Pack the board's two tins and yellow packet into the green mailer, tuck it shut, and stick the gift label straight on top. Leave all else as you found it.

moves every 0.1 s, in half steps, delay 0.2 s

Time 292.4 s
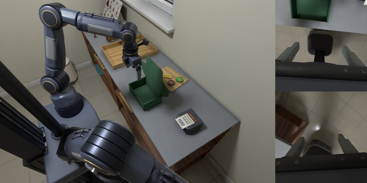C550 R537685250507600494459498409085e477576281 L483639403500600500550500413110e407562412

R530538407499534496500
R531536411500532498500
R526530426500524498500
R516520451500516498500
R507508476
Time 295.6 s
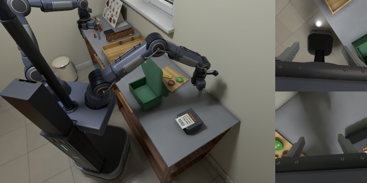C550 R584699423510599501506500400085e510600413 L404639497500600500598500479110e346562447

B511510540
B509508531
B506505522
B503503511
hold
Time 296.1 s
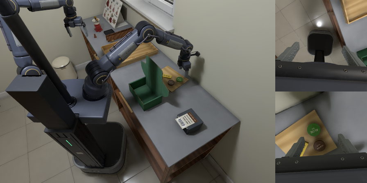C550 R570699464510599502522500402085e499600441 L381639506500600500600500496110e332562447

hold
hold
hold
R500516492498502498500
R505536485495504497500
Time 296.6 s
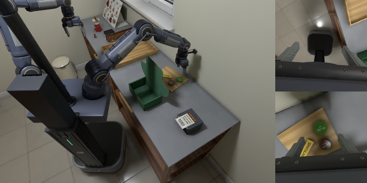C550 R568699468510599503524500403085e498600444 L378639507500600500600500498110e330562447

R507546484498504498500
R504540489504502501500
R500526492
hold
hold
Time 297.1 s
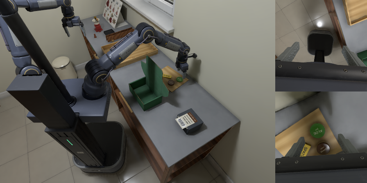C550 R569707466510599501522499402085e500606445 L378639507500600500600500498110e330562447

hold
hold
hold
R496496499
hold
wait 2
